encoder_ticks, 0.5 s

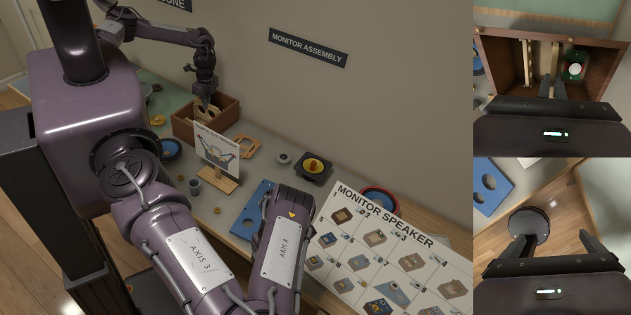R joints 106 84 -125 133 -75 -12 138, 302 -311 193, 0 0 -100, 0 -100 0, 110. L joints 71 67 -91 75 -70 -2 33, 468 472 122, 0 0 -100, 90 44 0, 8. Torso joints 870. Base. Camera 51 -604 979, 33 62 -71, 89 -45 2
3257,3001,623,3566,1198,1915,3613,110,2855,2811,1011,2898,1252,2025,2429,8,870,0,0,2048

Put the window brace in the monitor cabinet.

3257,3001,623,3566,1198,1915,3613,110,2821,2787,1004,2863,1293,2028,2419,0,870,0,0,2048
